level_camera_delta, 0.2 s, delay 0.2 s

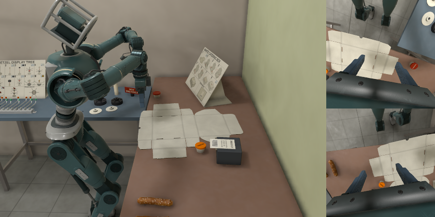R -122 599 1230, 0 100 1, -4 -1 100, 83. L -160 625 1564, 0 100 -2, -4 2 100, 87. Base. Camera 872, -2 47 88, 100 4 0

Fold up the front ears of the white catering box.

R501606477503500500446 L515591556497501499446 B500500500
